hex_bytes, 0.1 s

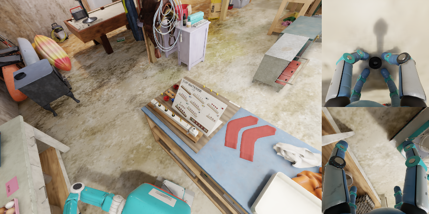R -639 1137 -97, 1 100 -2, 91 -1 -42, 126, tips 0 -73 123, 72 0 123, 0 72 123, -72 0 123. L 84 1836 -318, -1 100 -1, -12 -1 -99, 37, tips 0 25 123, 25 0 123, 0 -26 123, -25 0 123. Base. Camera 1849, -11 78 62, 99 14 0

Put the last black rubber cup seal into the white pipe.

800800800800800800000800800800800800800800800800800800800800800800800800800BED8007B18007D48007FE8008367F88438007FE800800800
